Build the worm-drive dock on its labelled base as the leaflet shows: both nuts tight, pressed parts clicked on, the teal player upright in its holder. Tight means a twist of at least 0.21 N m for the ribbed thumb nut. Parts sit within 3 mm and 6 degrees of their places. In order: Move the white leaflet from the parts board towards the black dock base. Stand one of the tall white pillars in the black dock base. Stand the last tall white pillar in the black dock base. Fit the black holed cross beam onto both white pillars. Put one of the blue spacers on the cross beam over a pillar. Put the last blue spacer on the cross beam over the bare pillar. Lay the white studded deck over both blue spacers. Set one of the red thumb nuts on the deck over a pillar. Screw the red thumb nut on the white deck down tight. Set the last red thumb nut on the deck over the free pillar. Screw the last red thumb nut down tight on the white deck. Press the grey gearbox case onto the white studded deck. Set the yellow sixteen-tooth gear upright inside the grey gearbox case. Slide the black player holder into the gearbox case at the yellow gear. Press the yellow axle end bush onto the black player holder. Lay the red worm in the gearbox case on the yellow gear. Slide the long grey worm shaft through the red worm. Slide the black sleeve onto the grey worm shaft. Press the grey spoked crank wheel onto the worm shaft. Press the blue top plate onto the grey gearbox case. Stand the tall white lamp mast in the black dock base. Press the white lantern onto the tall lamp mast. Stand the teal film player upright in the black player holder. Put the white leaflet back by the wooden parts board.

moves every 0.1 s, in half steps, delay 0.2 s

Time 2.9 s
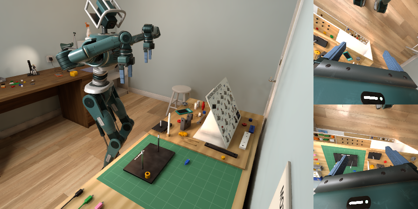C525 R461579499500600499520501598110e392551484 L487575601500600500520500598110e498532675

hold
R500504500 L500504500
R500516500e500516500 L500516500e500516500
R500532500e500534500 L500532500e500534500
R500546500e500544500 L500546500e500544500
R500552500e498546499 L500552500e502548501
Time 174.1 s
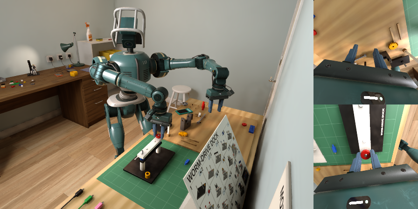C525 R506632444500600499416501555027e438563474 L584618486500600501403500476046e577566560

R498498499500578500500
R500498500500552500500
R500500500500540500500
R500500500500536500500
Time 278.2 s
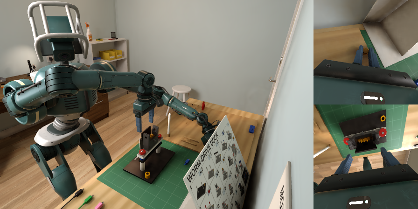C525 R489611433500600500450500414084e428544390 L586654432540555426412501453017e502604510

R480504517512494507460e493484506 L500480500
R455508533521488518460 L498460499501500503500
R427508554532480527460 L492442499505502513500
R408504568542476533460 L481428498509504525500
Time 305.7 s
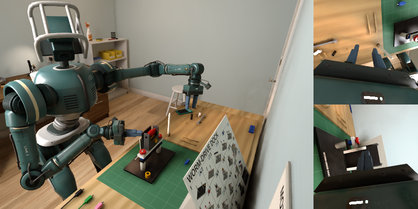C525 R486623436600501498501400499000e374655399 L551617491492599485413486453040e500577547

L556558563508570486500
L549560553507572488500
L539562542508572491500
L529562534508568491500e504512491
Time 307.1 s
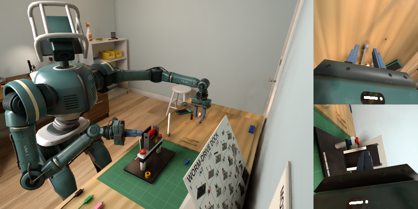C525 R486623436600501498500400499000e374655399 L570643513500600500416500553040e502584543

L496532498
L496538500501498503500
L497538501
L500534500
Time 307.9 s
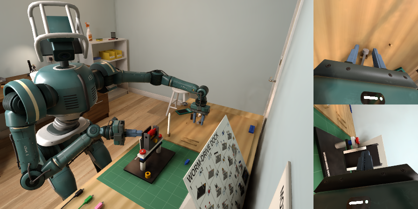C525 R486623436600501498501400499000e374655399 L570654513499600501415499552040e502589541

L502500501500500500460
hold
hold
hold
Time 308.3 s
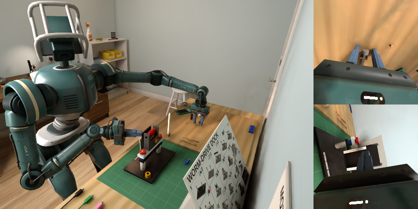C525 R486623436600501498500400499000e374655399 L570655513499600501415499552031e502589541

hold
hold
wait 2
R503478497508494501500 L500480500
R505458493514488502500 L500460500
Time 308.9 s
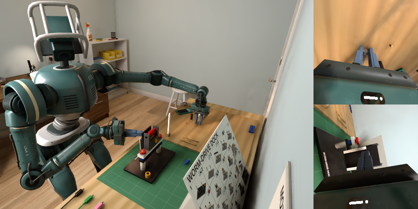C525 R486623436600501498500400499000e374655399 L570654513499600501415499552016e502589541

R503458493514488502500 L498462499
R501470492512490503500 L496474498
R500474489512492503500 L498480499
R499472493512492503500e525470446 L499480497
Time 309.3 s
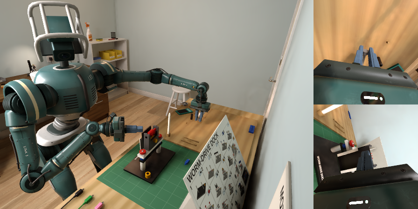C525 R487616435600502506502401490000e378653394 L569648513499600501415499552016e502587542

R498472495510490502500e544430395 L497478497
R499474491510490502500e557390366 L497480497
R500474485512492503500e557362370 L499480497
R497476481514492504500e543342383 L498474495
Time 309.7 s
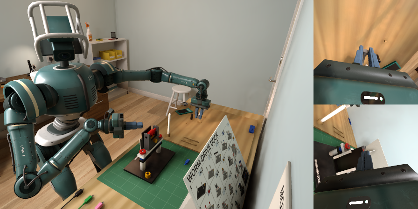C525 R486610434599502513505402482000e385644380 L569643512499600501415499552016e501585543

R492478473516490503500e519342410 L495466491
R490478467516488503500e488376436 L491464490
R489476469518486503500e470416459 L491462490
R489476474518486503500e461440468 L491462490
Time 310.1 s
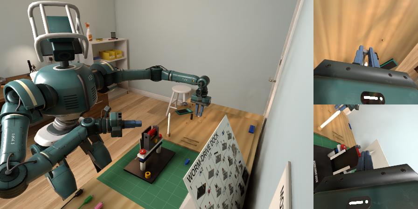C525 R485605429598502521508404472000e393612355 L568637511499600501415499552016e501583543

R488478473518486503500e456458477 L491462490
R474494454523482503500e417474476 L480444474
R455514431529478504500e375500482 L467418455
R447546434522482505500e376536500 L458412445
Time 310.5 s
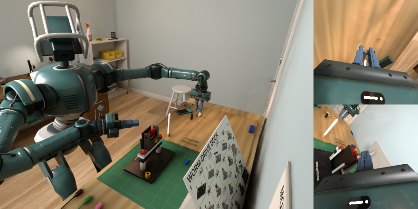C525 R482600423595500532514409460000e385598347 L566628508499600501415499552016e501580544

R455572453e404556516 L455420442
R469572471e435552520 L450428438
R479556487500498500500 L445432431500498500500
R489532495 L441436423
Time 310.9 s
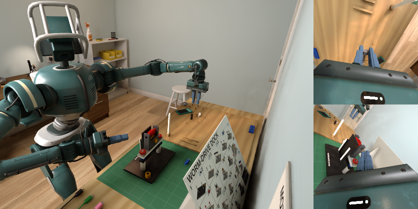C525 R472611410591498541520415451000e360603347 L557610496500600501415499552016e501573543

R496512498 L440440420e501454468
L437448419499500502500e497440466
L434452415e495442461
L435460414e496452453
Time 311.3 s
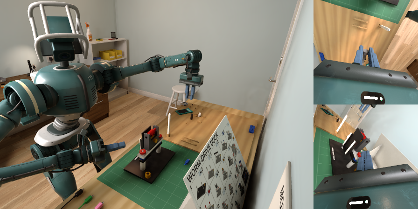C525 R470617409591498542521415451000e354610350 L543596479500600501414500552016e502566537

L433466413e497464446
L432472410e492460442
L430476409e489460439
L430480409e489468433
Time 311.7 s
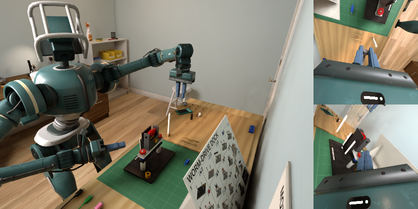C525 R470617409591498542521415451000e354610350 L528587460499600501414499552016e501555527

L430488409
L431494408
L431500408
L431508408
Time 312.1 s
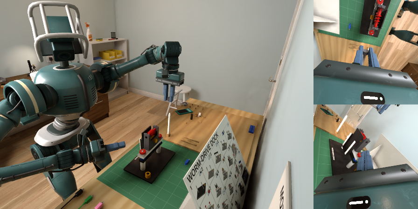C525 R470617409591498541520415451000e354610350 L511583437499600501414499552016e497547507

L428514409
L430520409
L432526410
L433536413e462508421
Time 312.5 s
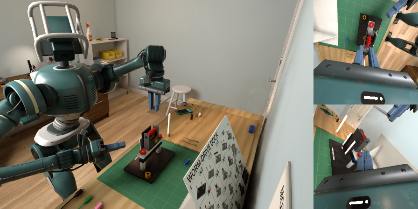C525 R470617409591498541520415451000e354610350 L497585419499600501414499552016e494547494

L436546416e458514424
L438556420
L443564424
R500500500 L451576436498498499500
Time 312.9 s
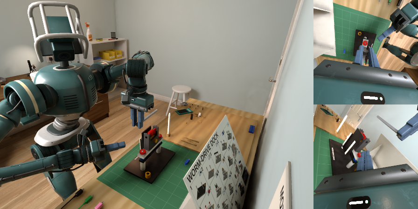C525 R470617409591498541520415451000e354610350 L482594400499600501414499552016e485549476

L461586449
L474580465
L483560480
L493534491
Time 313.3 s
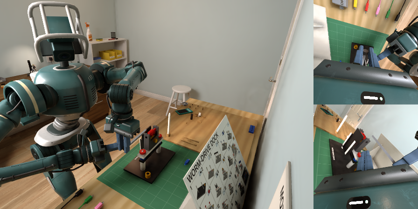C525 R470617409591498541520415451000e354610350 L472612387499600501414499551016e477558462

L499514497
hold
hold
hold
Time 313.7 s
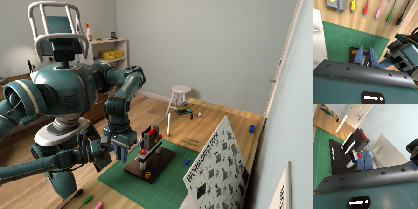C525 R470617409591498541520415451000e354610350 L471618385500600500414500551016e476563459

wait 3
R491500505 L506500507502502505500
R482500512 L512500514505502509500
R479500513 L512502514
R483500510 L509502510
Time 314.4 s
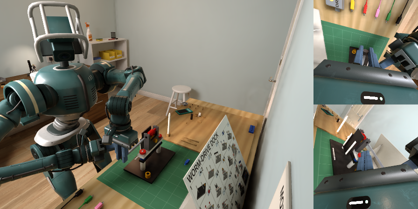C525 R469617409591498541520415451000e354610350 L471618386497600501414497552016e477563460

R491500507
hold
hold
hold
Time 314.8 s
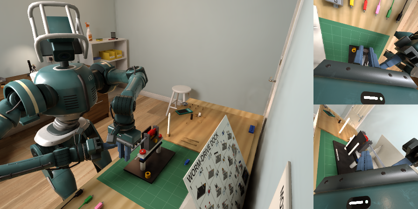C525 R466617411591498541520415451000e352609350 L473618388496600502414495552016e479563461

L501500503
L503500503
hold
hold
L500500500500502500500
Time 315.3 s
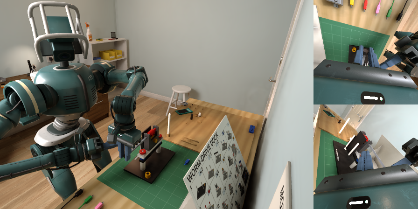C525 R466617411591498541520415451000e352609350 L473618388496600502414495551016e479563461

hold
hold
L501500503
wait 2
L502500501
hold
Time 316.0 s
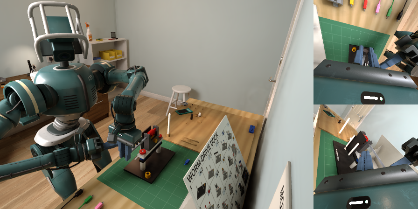C525 R466617411591498542520415451000e352609350 L473618388496600502415495552016e479563462

hold
L502500501
L503500503
hold
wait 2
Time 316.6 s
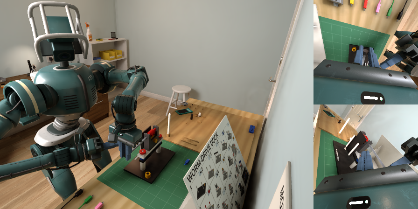C525 R466617411591498542520415451000e352609350 L474618389496600502415495552016e480563462

L502500501
L501500503
L501500503
hold
hold
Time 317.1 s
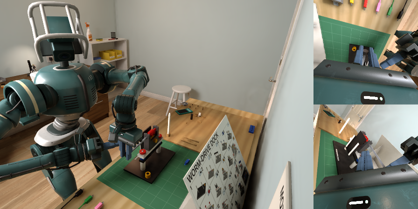C525 R466617411591498542520415451000e352609350 L474618389496600502415495552016e480563463

L501500503
L503500503
hold
hold
hold
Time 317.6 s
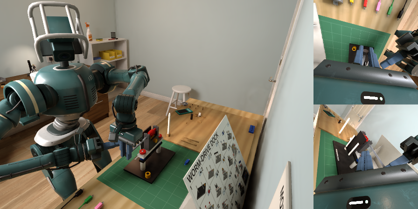C525 R466617411591498542520415451000e352609350 L474618390496600502415495552016e481563463

L501500503
L503500503
hold
R500500500
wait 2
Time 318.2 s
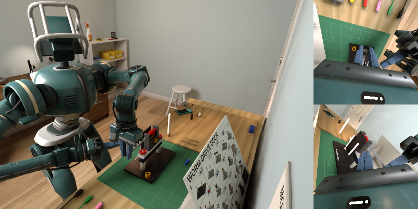C525 R466617411591498541520415451000e352609350 L474618390495600502415495552016e481563464

L503502503494500489500
L504502502488502477500
L504500502487502475500
L504498502487500479500
L500500500498500499500
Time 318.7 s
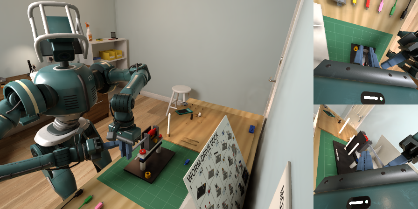C525 R466617411591498542520415451000e352609350 L474619390504600497415504552016e482561465

L497500501511500520500
L498502499520500530500
L500500500523500534500
L498498499522500535500
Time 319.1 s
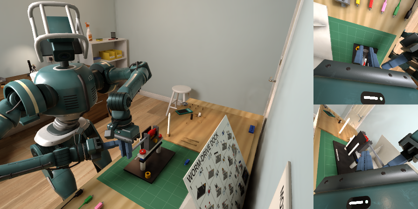C525 R466617411591498542520415451000e352609350 L475618390505600496415506552016e483560466

L497498501518500529500
L499500502505502509500
L502502501491500485500
L504500502485500474500
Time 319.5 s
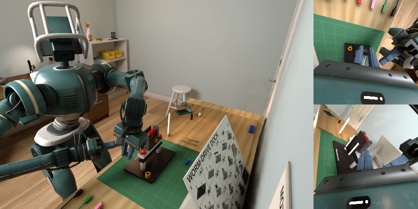C525 R466617411591498541520415451000e352609350 L474618390480597512417476550016e476568458

L502500501486500477500
L500500500490500487500
hold
hold
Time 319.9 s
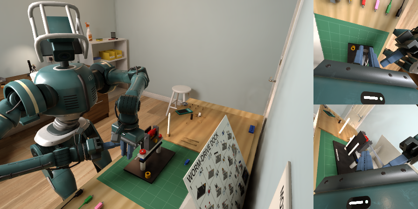C525 R466617411591498542520415451000e352609350 L474618390495600503415494552016e481563464

L500500500
hold
hold
L502500501
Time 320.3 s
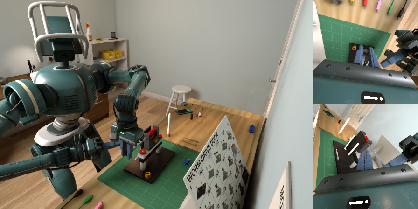C525 R466617411591498542520415451000e352609350 L475618390496600502415495552016e481563464

hold
L502500501
hold
hold
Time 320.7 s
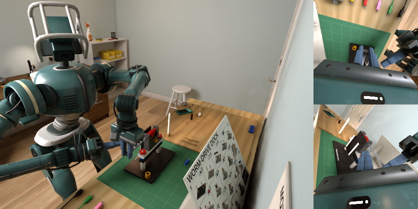C525 R466617411591498542520415451000e352609350 L475618391495600502415495552016e482563464

hold
L508500512
L514500523
L518500529
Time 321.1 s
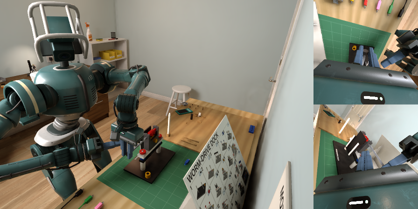C525 R466617411591498542520415451000e352609350 L475618391495600502415495552016e482563464

L517500531
L519498532
L519498532502500501500
L516500529
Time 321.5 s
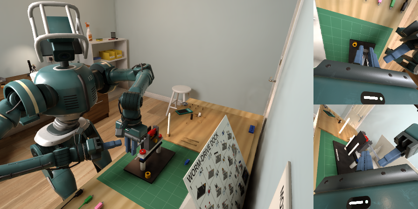C525 R466617411591498542520415451000e352609350 L478618397496600502415495552016e487562470

L512500523
L508500512
hold
hold
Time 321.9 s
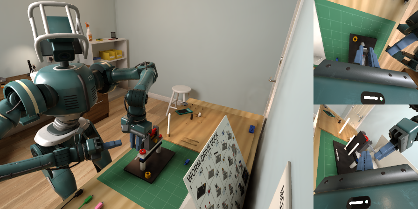C525 R466617411591498542520415451000e352609350 L482618403495600502415495552016e491561476

L501500503
L503500503
L503498503
hold
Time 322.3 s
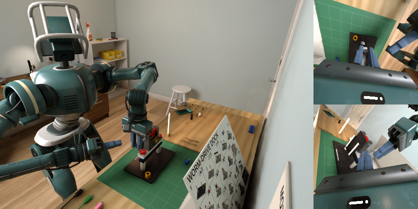C525 R466617411591498542520415451000e352609350 L482618403495600503415495552016e491561476

hold
hold
L502500501
L503500503
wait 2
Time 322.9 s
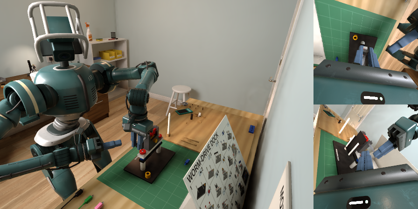C525 R466617411591498542520415451000e352609350 L483618404495600502415494552016e492561477

hold
L502500501
L501500503
hold
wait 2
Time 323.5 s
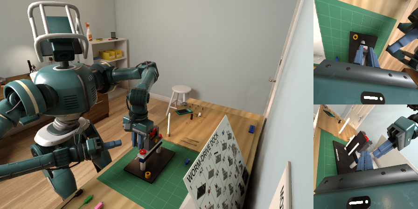C525 R466617411591498542520415451000e352609350 L483618405495600503415495552016e492561478

L501500503
L503500503
hold
hold
hold
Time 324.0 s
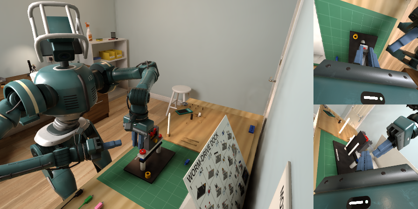C525 R466617411591498542520415451000e352609350 L483618405495600503415495552016e492561478

L508500512
L515498526
L519498532
L519500532
L520500530
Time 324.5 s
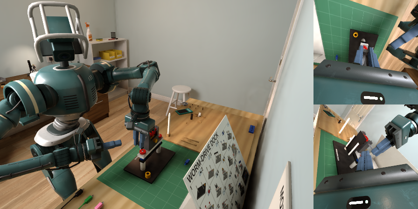C525 R466617411591498542520415451000e352609350 L485618409495600502415495552016e495561483

L519500528
L513498521
L510498513501500498500
hold
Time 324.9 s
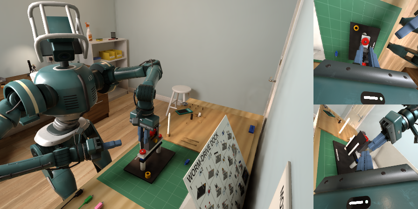C525 R466617411591498542520415451000e352609350 L489618414495600502415494552016e497561488

hold
hold
L502500501500500500512
hold
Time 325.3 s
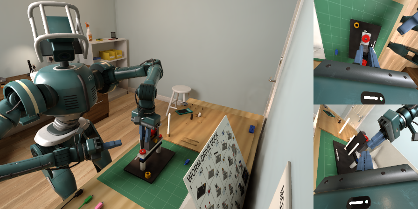C525 R466617411591498542520415451000e352609350 L490618416495600503415495552016e498561489

hold
hold
L498492495
L496476490
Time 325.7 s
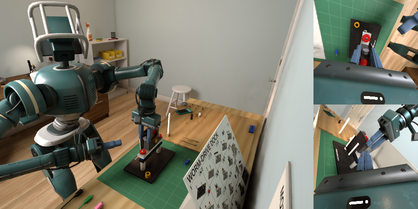C525 R466617411591498542520415451000e352609350 L490618416495600503415495552028e498561489

L494466489
L492468488
L496476490
hold
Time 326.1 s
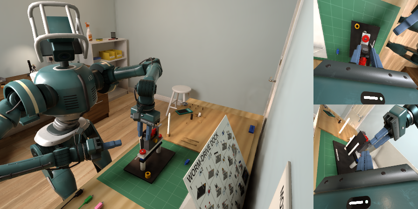C525 R466617411591498541520415451000e352609350 L489612414495600503415495552028e496558487

L500498500
hold
hold
hold
hold
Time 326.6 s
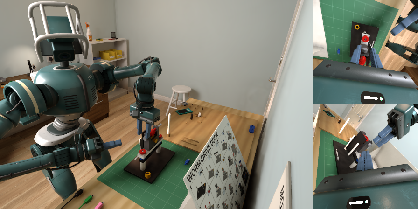C525 R466617411591498542520415451000e352609350 L489611413495600503415495552028e495558486

hold
L504492506506480496510
L509486515512460492500
L518480529514446488500
L529478545518436484500
L539480562519432482500
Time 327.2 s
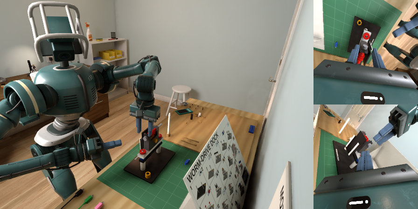C525 R466617411591498541520415451000e352609350 L491608417499600509404497528038e494554487

L547484574516432478500
L555488586515432476500
L560492595514434473500e506472557
L563498598512440472500e506476563
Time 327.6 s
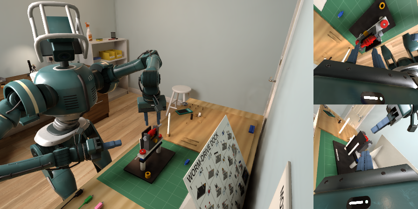C525 R466617411591498542520415451000e352609350 L499604430506598521402510483038e495550492

L563502598509444473500e508486564
L563508598509448473500e506494563
L563510598508450471500e505496561
L561512597506452470500e505500561
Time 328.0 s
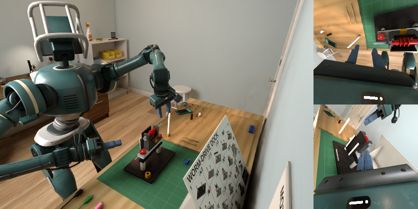C525 R466617411591498542520415451000e352609350 L513604452513593533423531443038e496546506

L562514596504454469500e503502560
L562518596504456469500e500506556
L562520596503456468500
L561526593501458466500
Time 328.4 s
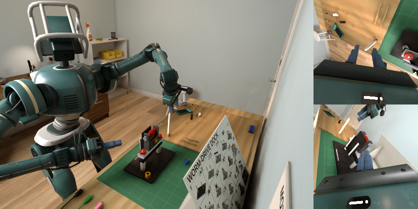C525 R466617411591498542520415451000e352609350 L527608473520588543458547423038e497545519

L561528593502458464500
L559532592500458463500
L559536590497458460500e505540550
L558542588497456455500e508552549
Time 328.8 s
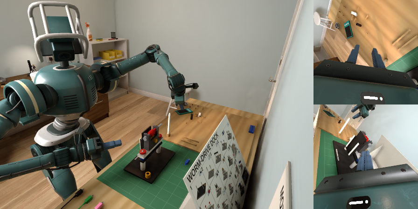C525 R466617411591498542520415451000e352609350 L541613494526582552498554416038e497549531

L557546587496456453500e507560544
L553552579493456449500e505562539
L548558572493454445500e504556528
L540560560492456442500e503554519
